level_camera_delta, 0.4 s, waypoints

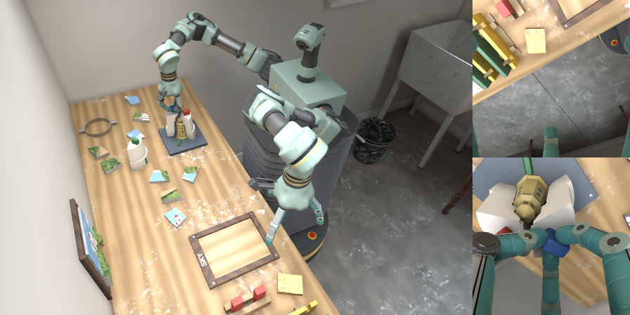R -238 845 1063, -1 100 2, -71 -2 71, 12, tips 0 -13 143, 13 6 143, -13 7 143. L 142 690 448, 0 100 0, -40 0 92, 142, tips 0 82 147, 71 -41 147, -71 -41 147. Base. Camera 994, 2 73 68, 100 -2 0

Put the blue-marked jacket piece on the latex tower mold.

R508502497500500500504t500520487i469486475m531485474 L500500500500500500500 B500500500
